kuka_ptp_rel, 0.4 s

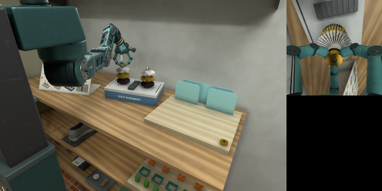R joints -31 75 44 -31 -93 -134, 645 276 1002, 0 1 -100, -92 40 1, 27, tips 0 -22 135, 19 11 135, -20 11 135. Torso joints 557. Base. Camera -215 -488 1366, 73 51 -45, 57 -82 0

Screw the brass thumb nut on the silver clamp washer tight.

PTP_REL {A1 -0.75, A2 5.15, A3 -11.99, A4 -4.48, A5 -0.32, A6 12.11}
GRIP(28.3)
SET_thumb({thumb_x 0.0, thumb_y -10.9, thumb_z 5.4})
SET_index({index_x 13.5, index_y 8.0, index_z 8.5})
SET_middle({middle_x -14.8, middle_y 8.9, middle_z 9.5})
